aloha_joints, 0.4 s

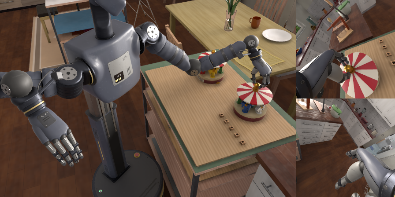R joints 67 124 -35 132 112 -71 20, 304 -408 1329, 0 0 -100, 100 0 0, 96, tips 15 -12 123, 21 106 124, 4 106 125, -13 107 122, -28 104 102. L joints 34 31 30 76 34 -95 -42, 553 542 1072, 0 0 -100, -98 22 0, 27, tips 12 -25 124, 24 -68 125, 7 -67 125, -10 -43 56, -22 -41 51. Torso joints 846. Base. Camera 796 -569 1903, -51 54 -67, 76 65 -5
[0.594, 0.547, 0.516, 1.329, 0.601, -1.656, -0.737, 0.28, 0.012, -0.025, 0.124, 0.024, -0.068, 0.125, 0.007, -0.067, 0.125, -0.010, -0.043, 0.056, -0.022, -0.041, 0.051, 1.177, 2.157, -0.618, 2.307, 1.952, -1.242, 0.346, 1.00, 0.015, -0.012, 0.123, 0.021, 0.106, 0.124, 0.004, 0.106, 0.125, -0.013, 0.107, 0.122, -0.028, 0.104, 0.102, 0.846, 0.000, 0.000, 0.000]

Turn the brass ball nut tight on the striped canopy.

[0.545, 0.383, 0.501, 1.566, 0.089, -1.580, -0.071, 0.29, 0.014, -0.025, 0.124, 0.024, -0.068, 0.125, 0.007, -0.068, 0.125, -0.010, -0.042, 0.060, -0.021, -0.040, 0.055, 1.177, 2.157, -0.619, 2.308, 1.950, -1.241, 0.347, 1.00, 0.015, -0.012, 0.123, 0.021, 0.106, 0.124, 0.004, 0.106, 0.125, -0.013, 0.107, 0.122, -0.028, 0.104, 0.102, 0.846, 0.000, 0.000, 0.000]
